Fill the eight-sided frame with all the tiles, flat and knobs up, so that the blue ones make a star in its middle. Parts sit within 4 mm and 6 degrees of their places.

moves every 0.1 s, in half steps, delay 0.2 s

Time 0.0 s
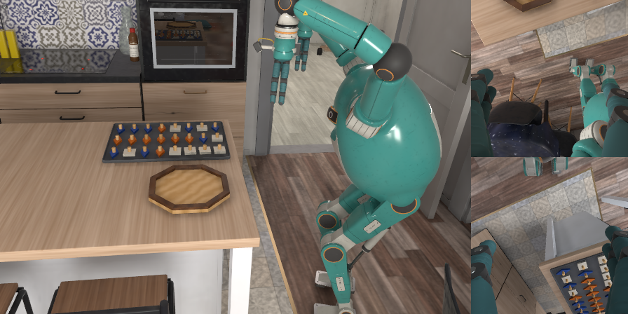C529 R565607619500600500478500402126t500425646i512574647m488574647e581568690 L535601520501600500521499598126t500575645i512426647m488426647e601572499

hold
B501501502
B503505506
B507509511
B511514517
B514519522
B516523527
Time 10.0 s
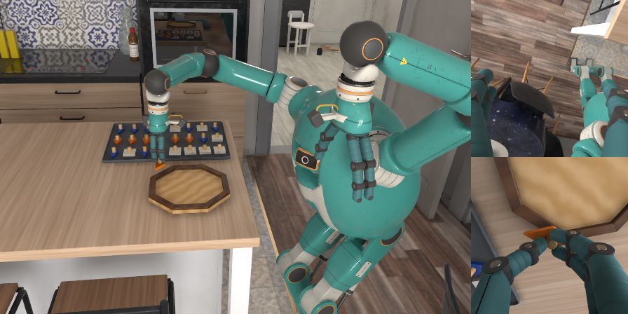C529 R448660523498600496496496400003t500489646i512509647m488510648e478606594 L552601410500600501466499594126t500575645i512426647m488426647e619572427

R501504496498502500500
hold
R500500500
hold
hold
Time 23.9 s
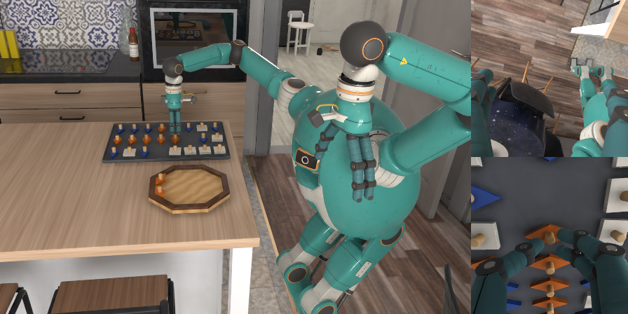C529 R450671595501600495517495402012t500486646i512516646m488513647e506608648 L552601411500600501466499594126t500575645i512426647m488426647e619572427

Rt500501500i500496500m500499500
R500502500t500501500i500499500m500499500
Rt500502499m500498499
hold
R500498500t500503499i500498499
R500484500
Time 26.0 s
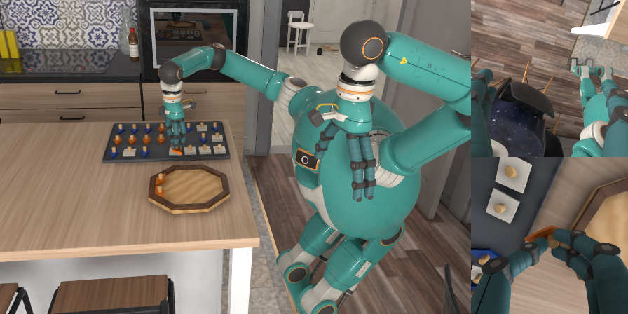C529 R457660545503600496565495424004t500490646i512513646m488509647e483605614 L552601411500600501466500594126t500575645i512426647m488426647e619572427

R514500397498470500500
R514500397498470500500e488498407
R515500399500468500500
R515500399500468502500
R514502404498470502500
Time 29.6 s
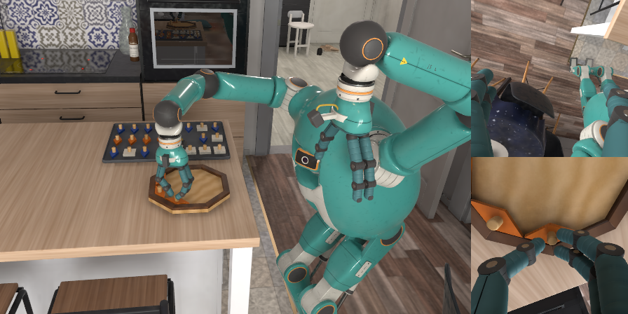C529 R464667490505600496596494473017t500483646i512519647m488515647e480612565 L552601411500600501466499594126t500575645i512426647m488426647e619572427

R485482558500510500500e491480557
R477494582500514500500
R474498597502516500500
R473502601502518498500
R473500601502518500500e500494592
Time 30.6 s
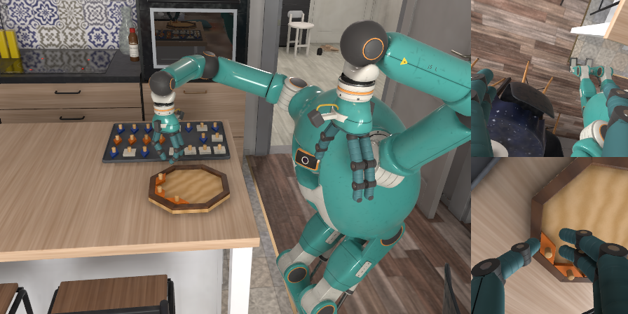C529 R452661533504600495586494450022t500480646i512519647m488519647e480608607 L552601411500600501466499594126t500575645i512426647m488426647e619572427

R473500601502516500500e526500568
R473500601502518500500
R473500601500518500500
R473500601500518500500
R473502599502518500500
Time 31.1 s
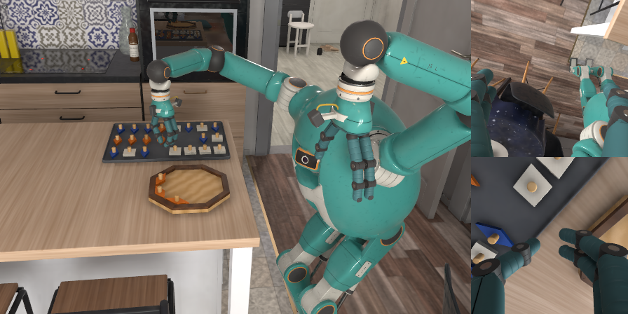C529 R445661561503600496576495436022t500480646i512519647m488519647e488608626 L552601411500600501466499594126t500575645i512426647m488426647e619572427

R474506595502516500500
R475510589502514500500
R480516573502512500500e519500525
R486520554500510500500e514500518
R490518533500506500500e508502511
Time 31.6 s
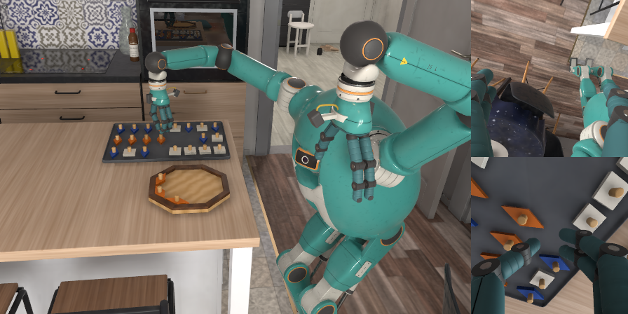C529 R438663587503600496566495425022t500480646i512519647m488519647e495609637 L552601411500600501466499594126t500575645i512426647m488426647e619572427

R495516515
R499508506
R500502502
hold
hold
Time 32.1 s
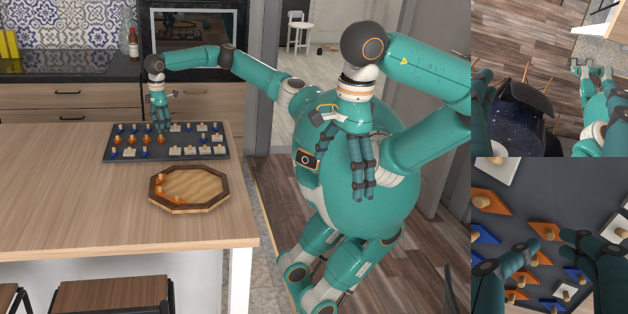C529 R436667594503600496563495422022t500480646i512519647m488519647e496610639 L552601411500600501466499594126t500575645i512426647m488426647e619572427

R500510498t500506500i500495500m500495500
R500520498
R502526500t500506500i500495500m500495500
R502524500500502500500t500506500i500495500m500495500
R500518500t500506500i500495500m500495500
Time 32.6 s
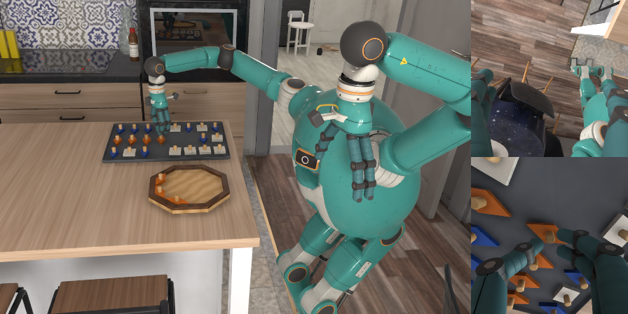C529 R436670594503600496563495422012t500486646i512515647m488514647e496611639 L552601411500600501466499594126t500575645i512426647m488426647e619572427

R500510498t500506500i500495500m500495500
Rt500501500i500494500m500494500
R500502500t500503498i500498499m500498499
hold
hold
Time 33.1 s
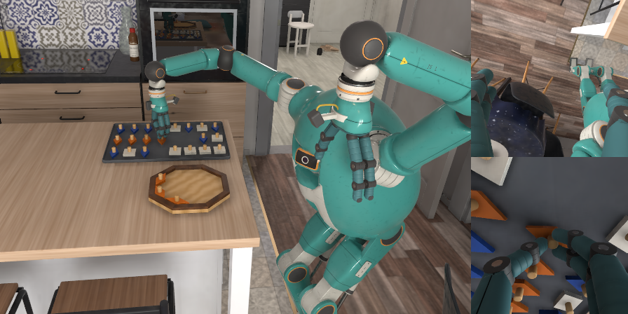C529 R436673593503600496562495422003t500489646i512510647m488510647e496611639 L552601410500600501466499594126t500575645i512426647m488426647e619572427

R500484500
R500466500
R503450495
R508446486500504500500
R515460464500512500500
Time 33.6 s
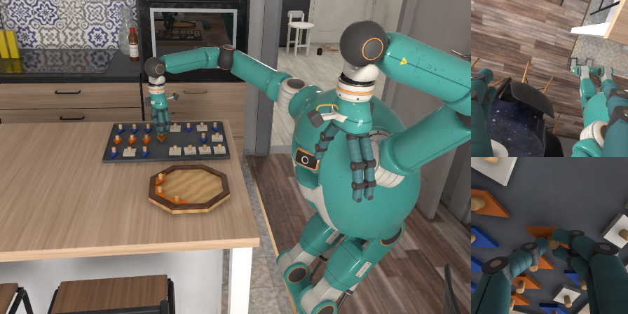C529 R437666593503600496562495422003t500490645i512511647m488511647e496610639 L552601411500600501466499594126t500575645i512426647m488426647e619572427

R527478440500520500500
R538490421502528500500e488490480
R543498408500532500500e482490473
R546500403500534500500e479490467
R546500403500536498500e476490460
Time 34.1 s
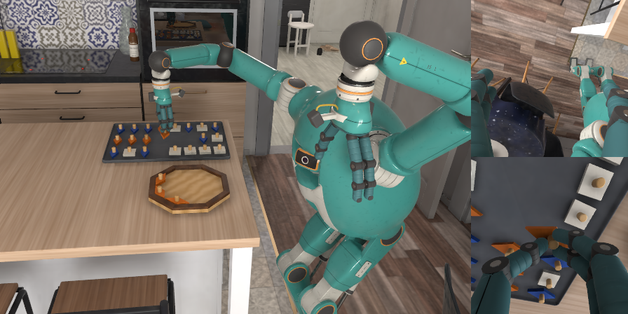C529 R445660576502600496545495411003t500490645i512511647m488511647e493607634 L552601411500600501466499594126t500575645i512426647m488426647e619572427

R546502403500536498500
R546500401498534500500
R546498403498534500500
R547500405500534498500
R544500404500534500500e476486429
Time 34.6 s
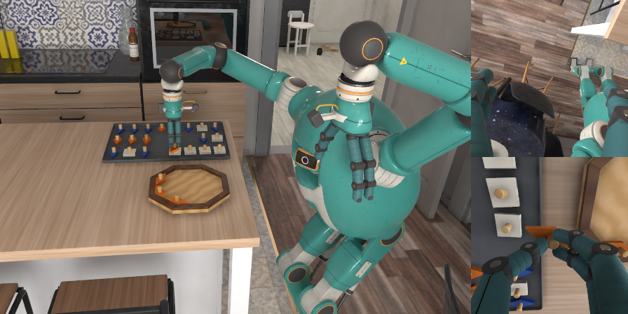C529 R457660549500600495513495401003t500490645i512511647m488511647e486605621 L552601411500600501466499594126t500575645i512426647m488426647e619572427

R544500402500536500500e481480424
R546500403500536500500
R546500403498534500500
R544498404498534500500
R544500404500534500500
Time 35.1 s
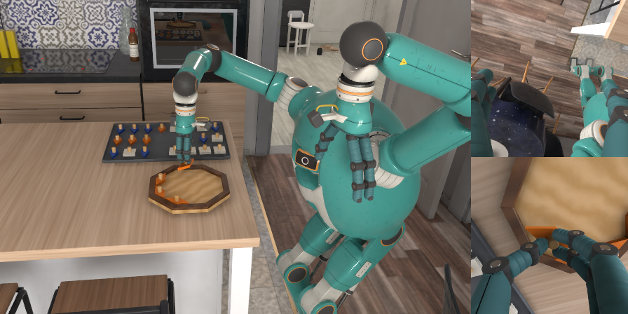C529 R470660521498600495481495402003t500490645i512511647m488511647e480602599 L552601410500600501466499594126t500575645i512426647m488426647e619572427

R543502408500532500500e503490410
R540504415498530500500e510486415
R533506430498526500500
R526510448500520500500
R514508469500512500500
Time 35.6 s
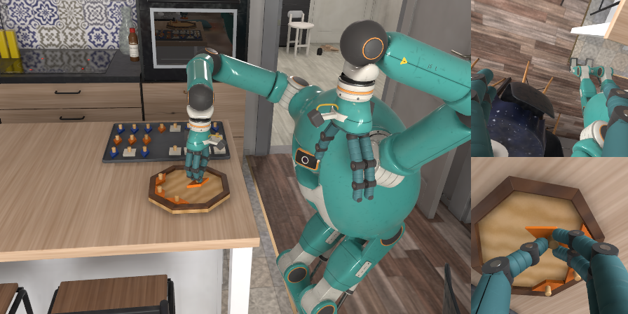C529 R481661497497600496453495412003t500490645i512511647m488511647e481599575 L552601410500600501466499594126t500575645i512426647m488426647e619572427

R505504485
R501502496
R500500500498500500500
R500500502
hold
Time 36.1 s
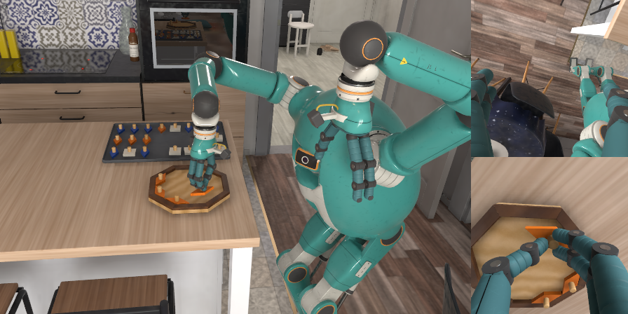C529 R483662493496600496448495415003t500490645i512511647m488511647e482600570 L552601411500600501466499594126t500575645i512426647m488426647e619572427

R500502500
R500508500500502500500
R500516500498504500500
R500520500
R500522500498502500500
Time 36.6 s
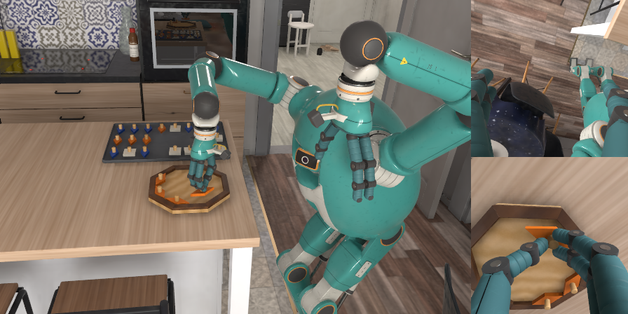C529 R483664493496600495447494415003t500490645i512511647m488511647e482601571 L552601410500600501466499594126t500575645i512426647m488426647e619572427

R500520500
R500518500
R502512498
R503508495
R501506496
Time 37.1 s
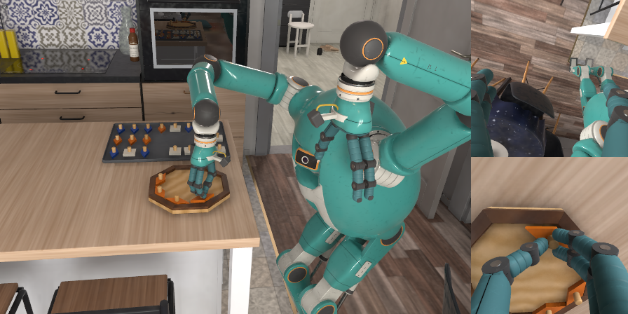C529 R483669493496600494446493416003t500490645i512511647m488511647e481603571 L552601411500600501466499594126t500575645i512426647m488426647e619572427

R500508500
hold
hold
hold
Rt500501500
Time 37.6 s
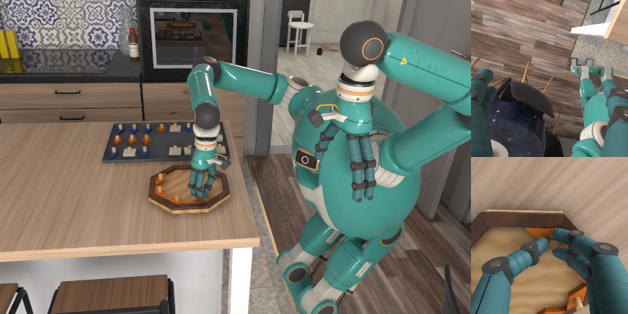C529 R484670492496600494446493416004t500490646i512511647m488511647e480604570 L552601411500600501466499594126t500575645i512426647m488426647e619572427

R500502500t500499500i500499500m500499500
Rt500498500i500502500m500502500
R500500500t500497500i500503500m500503500
R500488500t500496500i500505500m500505500
R500474500t500492500i500508500m500508500
R498464502i500505500m500506500
R496460509t500495500e507474513
R483468528500502500500
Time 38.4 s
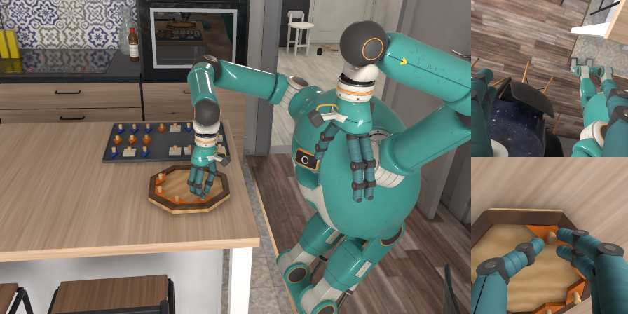C529 R484666493496600494446493416019t500482646i512518647m488518647e481602571 L552601411500600501466499594126t500575645i512426647m488426647e619572427

R471482549
R459492569500502498500
R449500583
R446500588502504500500e498502582
R448500588e503500579
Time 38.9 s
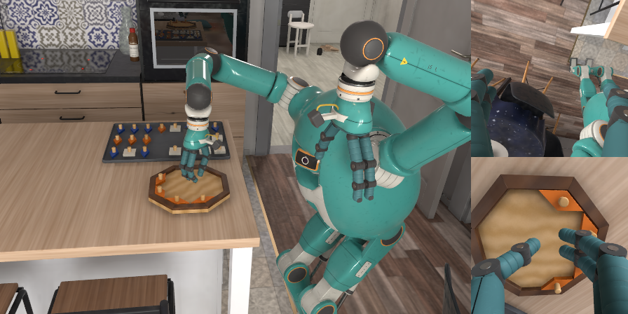C529 R474661508497600494445493417022t500480646i512519647m488519647e480601586 L552601411500600501466499594126t500575645i512426647m488426647e619572427

R448500586500502500500e507502578
R448502588500502500500
R448500588502504500500
R448500586
R448500586500502500500
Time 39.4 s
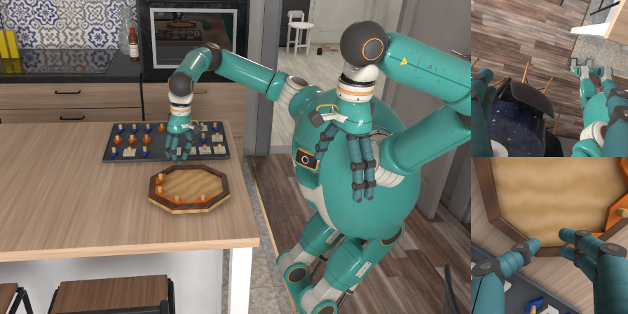C529 R460661532497600495442494419022t500480646i512519647m488519647e482602608 L552601411500600501466499594126t500575645i512426647m488426647e619572427

R446500588500504500500
R446500588e519502547
R448500586502502500500e521500543
R448500586e518506539
R448500588500504500500e517506535
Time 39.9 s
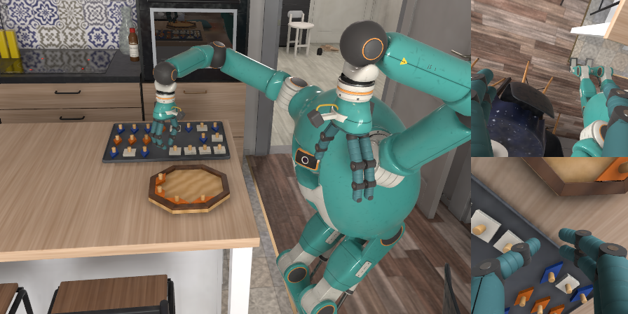C529 R445661556497600495440494420022t500480646i512519647m488519647e487604623 L552601411500600501466499594126t500575645i512426647m488426647e619572427

R448500588
R448502586502504500500
R449504581
R454512576500502502500
R461518563500502502500
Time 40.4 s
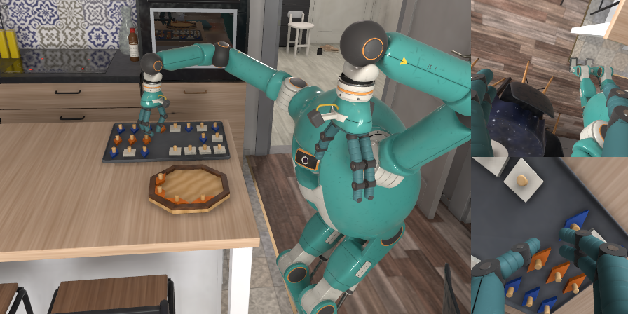C529 R431662581498600496438495422022t500480646i512519647m488519647e491607630 L552601411500600501466499594126t500575645i512426647m488426647e619572427

R472522546
R483520528
R492514514
R497506505
hold
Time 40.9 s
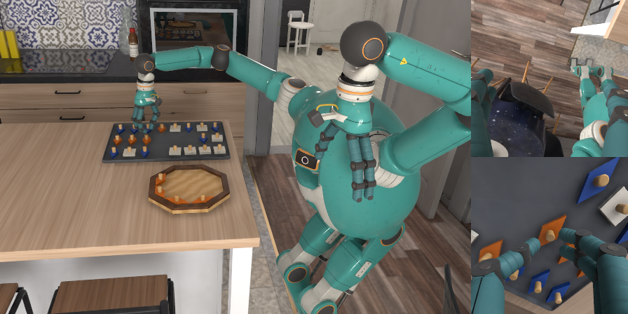C529 R424666592497600496437495422022t500480646i512519647m488519647e491609632 L552601411500600501466499594126t500575645i512426647m488426647e619572427

hold
R499510496t500505500i500495500m500495500
R499520496
R500526498t500505500i500495500m500495500e498502498
R500524498t500505500i500494500m500494500
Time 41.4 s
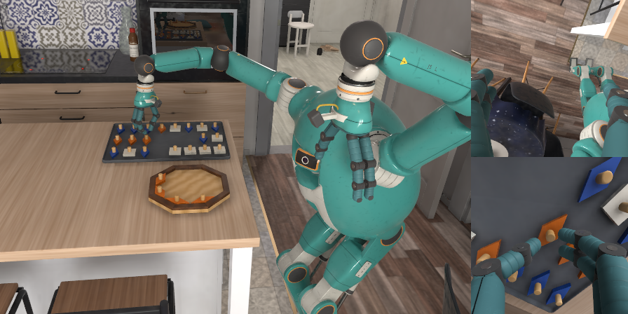C529 R424669592497600496437495422015t500483646i512516647m488516647e491610632 L552601410500600501466499594126t500575645i512426647m488426647e619572427

R502516498t500505500i500495500m500494500
R502510500t500505500i500494500m500494500
R500504500t500505500i500494500m500494500
Rt500502499i500498499m500498499
Rt500502498
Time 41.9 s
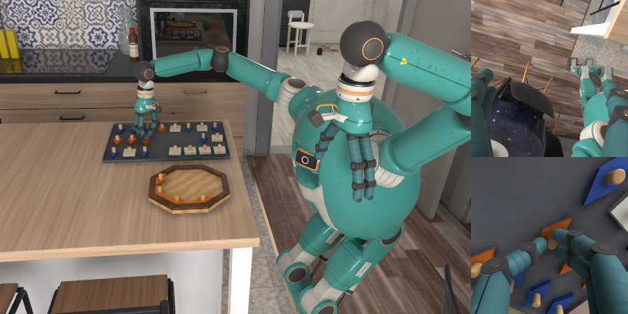C529 R424673592497600496437495422003t500489646i512509648m488509648e491611632 L552601411500600501466499594126t500575645i512426647m488426647e619572427

hold
R500498500m500498499
R500484500
R500466500
R503452495500502500500
R510448488
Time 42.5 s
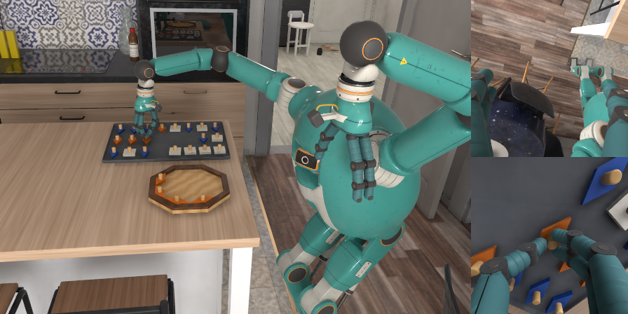C529 R424669592497600496437495422004t500489645i512510647m488510647e491610632 L552601411500600501466499594126t500575645i512426647m488426647e619572427

R525460471500504500500
R541476451500506500500
R556490434502508498500e506484499
R566498422500510498500e501484494
R569500417500510500500e496490489
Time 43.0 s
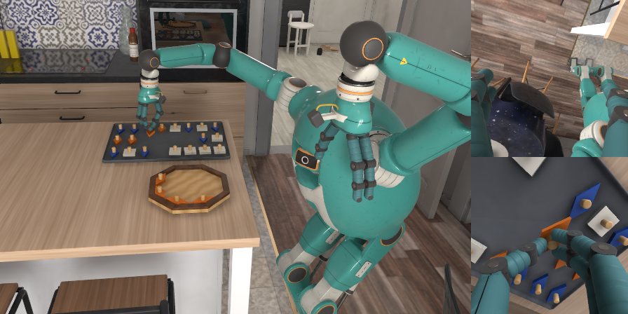C529 R433660581497600497433495425004t500489645i512510647m488510647e492606631 L552601411500600501466499594126t500575645i512426647m488426647e619572427

R567500417500510500500e493490483
R567502417500510498500e487492474
R569500417500512498500e486488468
R569500417500512500500
R567498417500510500500
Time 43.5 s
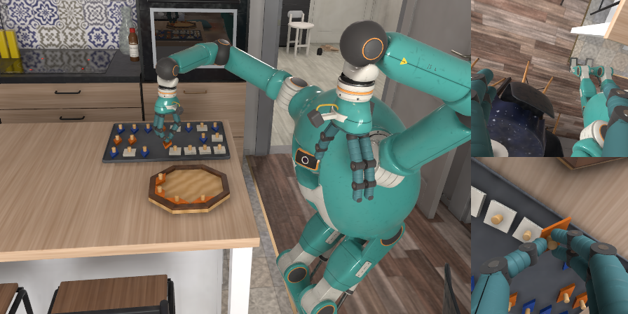C529 R452660558496600497426495433004t500489645i512510647m488510647e489603626 L552601411500600501466499594126t500575645i512426647m488426647e619572427

R567500417500510498500
R567500417500510498500
R567500417500510500500e483482434
R567500417500512500500e487478431
R569500417500512498500
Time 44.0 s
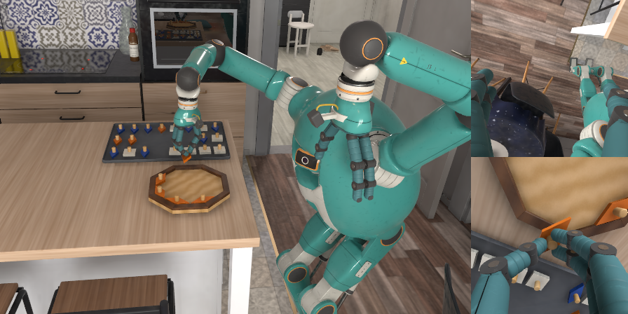C529 R471660535496600498420495440004t500489645i512510647m488510647e484599610 L552601411500600501466500594126t500575645i512426647m488426647e619572427

R568500419500510498500
R564502422498510500500
R561504427498510500500
R549506439500508500500e503490432
R536508454e504494448
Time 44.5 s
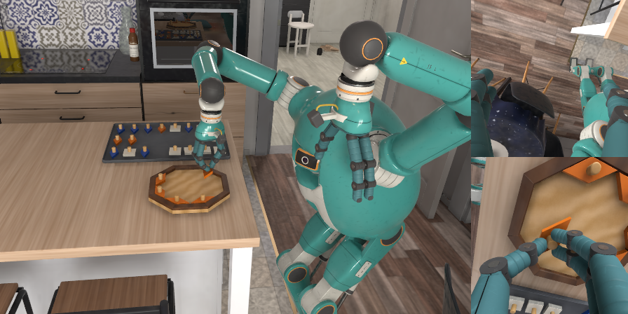C529 R489661513496600498414495449004t500489645i512510647m488510647e481596588 L552601411500600501466500594126t500575645i512426647m488426647e619572427

R521508473500502498500e502498471
R510506490498502498500
R504500497
hold
hold
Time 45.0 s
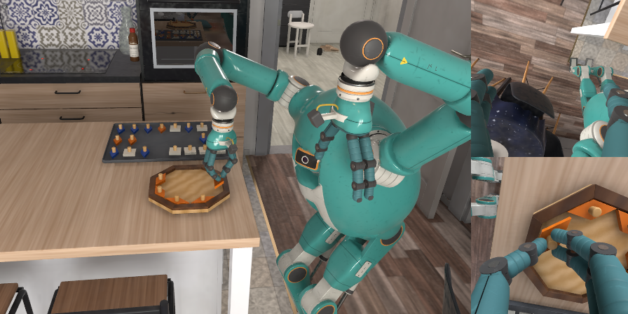C529 R495662506496600498413496451004t500489645i512510647m488510647e482595580 L552601411500600501466499594126t500575645i512426647m488426647e619572427

R498508500500500502500
R498516500499498504500
R498522502499498504500
R498522502499500504500
R498520500
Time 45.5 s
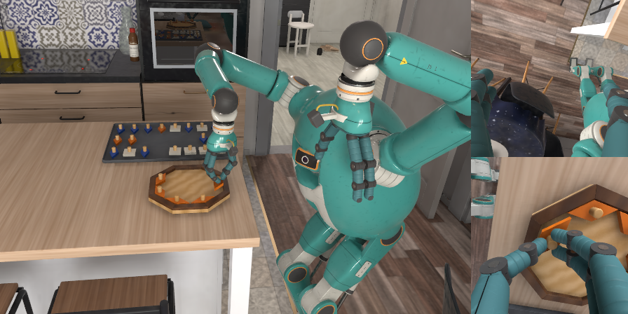C529 R494665506494600497414493450004t500489645i512510647m488510647e482596580 L552601411500600501466499594126t500575645i512426647m488426647e619572427

R500516500
R502512500
R506510497
R504508497
R502506500
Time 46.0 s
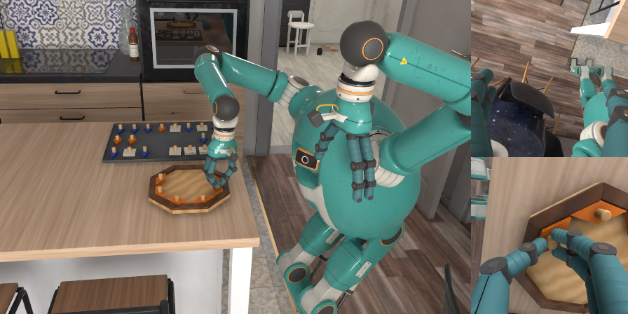C529 R495669506493600497414492450004t500489645i512510647m488510647e481598580 L552601411500600501466499594126t500575645i512426647m488426647e619572427

R500504500
R500502500
hold
hold
Rt500501500m500499500
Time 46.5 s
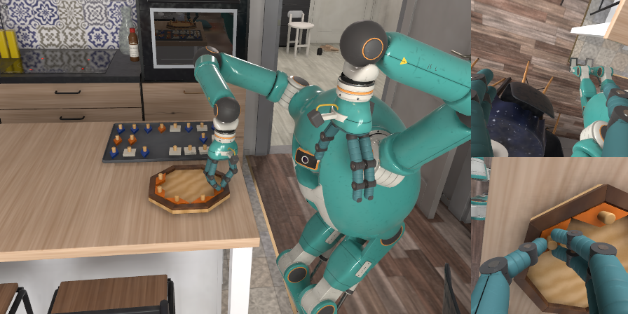C529 R495670506493600497414492450004t500489645i512510647m488510647e481598579 L552601411500600501466499594126t500575645i512426647m488426647e619572427

R500502500t500499500i500499500m500499500
Rt500498500i500502500m500502500
R500500500t500497500i500503500m500503500
R500488500t500496500i500505500m500505500
R500474500t500493500i500508500m500508500
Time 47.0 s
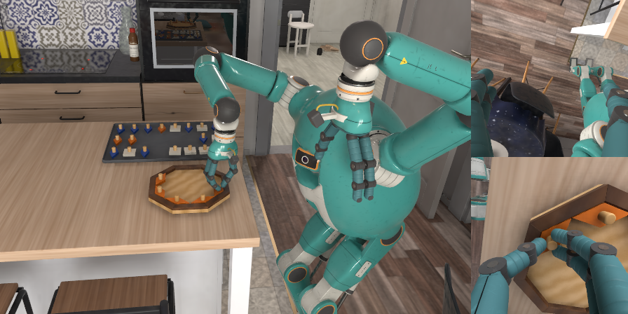C529 R495671506493600497414492450007t500487645i512511647m488511647e481598579 L552601411500600501466499594126t500575645i512426647m488426647e619572427

R498464502
R493460507
R476468523500498500500
R457482543e502492551
R440494559500498500500
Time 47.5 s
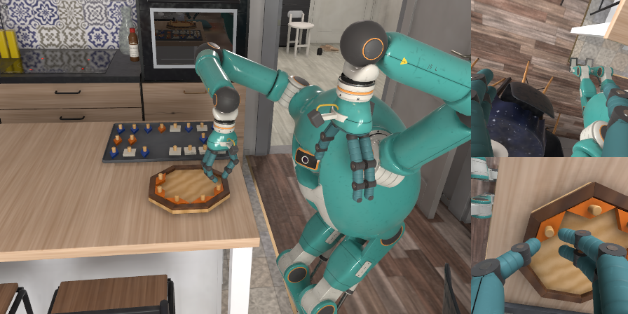C529 R492662508493600497414492450021t500480645i512519647m488519647e482595583 L553601410500600501466499594126t500575645i512426647m488426647e619572427

R430498569
R427500573502498500500
R427500573502498500500
R425500574500498500500
R425500574500498500500e514508562
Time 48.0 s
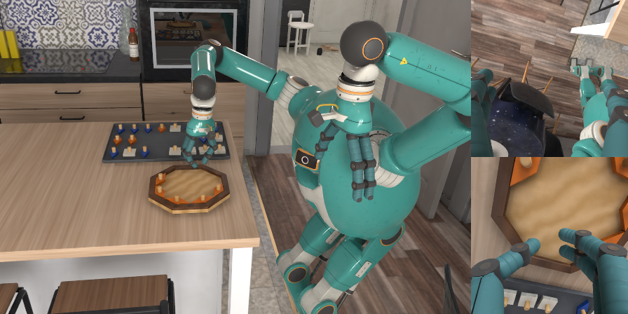C529 R474661527493600497415493448022t500480645i512519647m488519647e482598603 L552601411500600501466499594126t500575645i512426647m488426647e619572427

R427500573502498500500
R427500573500498500500
R427500573500498500500
R427500573502498500500
R427500573502498500500
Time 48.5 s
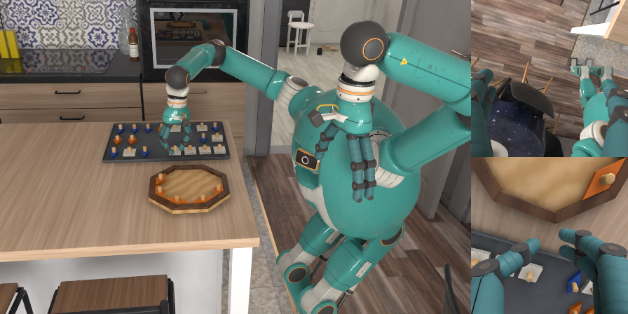C529 R453661548494600497416493447022t500480645i512519647m488519647e486602619 L552601411500600501466499594126t500575645i512426647m488426647e619572427

R425500574500498500500e509508523
R424500572500498500500e505506513
R426500572500498500500e502508508
R426502572500498500500e496508499
R426500572
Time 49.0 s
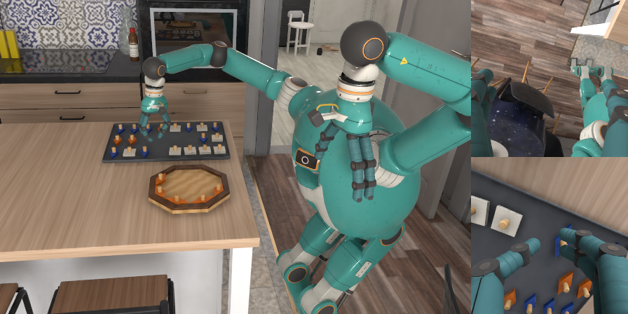C529 R433661568495600497417494445022t500480645i512519647m488519647e488605624 L552601411500600501466499594126t500575645i512426647m488426647e619572427

R430506571502498500500
R435512566502496500500
R445518554
R461522538
R476520523
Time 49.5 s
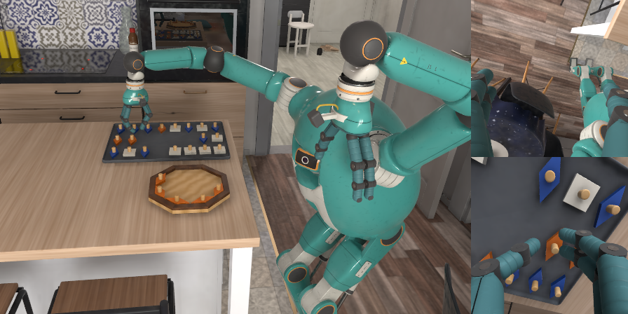C529 R414663587497600497418496443022t500480645i512519647m488519647e484609620 L552601411500600501466499594126t500575645i512426647m488426647e619572427

R488514511500500502500
hold
hold
R500500500
hold
R500502500t500504500i500496500m500495500
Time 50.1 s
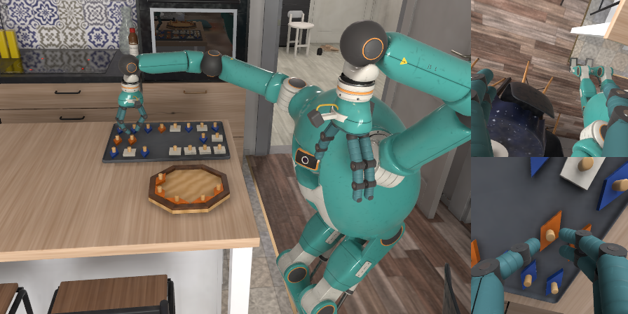C529 R411667590496600497418495443022t500480645i512519647m488519647e483611619 L552601411500600501466499594126t500575645i512426647m488426647e619572427

R500510500i500495500m500494500
R498518500t500504500i500495500m500494499
R498522500t500504500i500495500m500494499
R500522498t500504500i500495500m500494500
R500518498t500504500i500495500
R500512500t500504500i500495500m500495500
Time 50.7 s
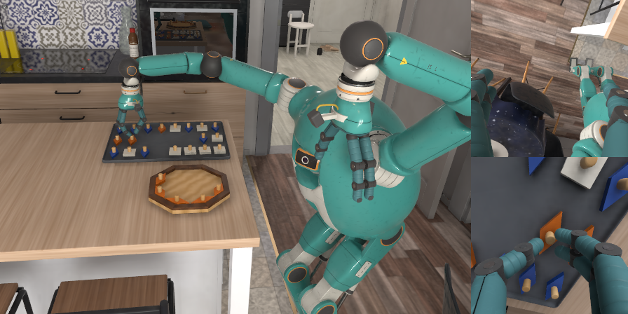C529 R411671590496600497418495443010t500485645i512513647m488512646e483613619 L552601411500600501466499594126t500575645i512426647m488426647e619572427

Rt500499500i500495500m500499500
Rt500501499i500498499m500498499
Rt500502499
Ri500500499
R500498500
